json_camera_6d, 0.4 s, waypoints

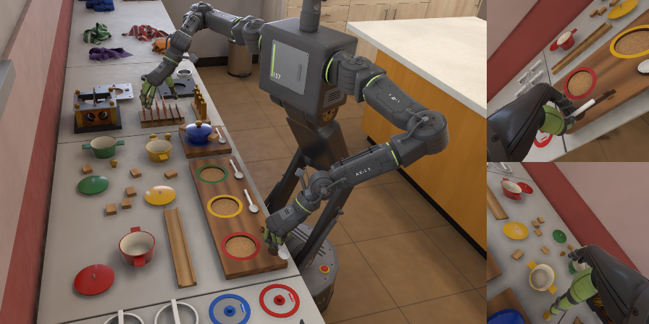R -296 -221 1567, -3 82 57, -75 35 -55, 96, tips 15 -12 123, 21 106 124, 4 106 125, -13 107 122, -28 104 102. L 95 228 1224, -4 83 56, 96 -13 25, 5, tips 16 -35 124, 24 -55 126, 7 -54 126, -10 -43 56, -22 -42 51. Base. Camera 936, 4 -83 -56
{"right": {"position": [-0.296, -0.221, 1.567], "rotation": [0.656, 0.446, -0.609, -0.754, 0.351, -0.555], "gripper": 0.096, "thumb": [0.015, -0.012, 0.123], "index": [0.021, 0.106, 0.124], "middle": [0.004, 0.106, 0.125], "ring": [-0.013, 0.107, 0.122], "little": [-0.028, 0.104, 0.102]}, "left": {"position": [0.095, 0.228, 1.224], "rotation": [-0.279, -0.544, 0.791, 0.960, -0.128, 0.251], "gripper": 0.005, "thumb": [0.016, -0.035, 0.124], "index": [0.024, -0.055, 0.126], "middle": [0.007, -0.054, 0.126], "ring": [-0.010, -0.043, 0.056], "little": [-0.022, -0.042, 0.051]}, "base": [0.000, 0.000, 0.000]}

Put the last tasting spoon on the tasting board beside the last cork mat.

{"right": {"position": [-0.296, -0.221, 1.567], "rotation": [0.656, 0.446, -0.609, -0.754, 0.351, -0.555], "gripper": 0.096, "thumb": [0.015, -0.012, 0.123], "index": [0.021, 0.106, 0.124], "middle": [0.004, 0.106, 0.125], "ring": [-0.013, 0.107, 0.122], "little": [-0.028, 0.104, 0.102]}, "left": {"position": [0.081, 0.235, 1.245], "rotation": [-0.250, -0.521, 0.816, 0.968, -0.112, 0.226], "gripper": 0.000, "thumb": [0.016, -0.044, 0.122], "index": [0.023, -0.051, 0.124], "middle": [0.006, -0.049, 0.123], "ring": [-0.010, -0.043, 0.056], "little": [-0.022, -0.042, 0.051]}, "base": [0.000, 0.000, 0.000]}
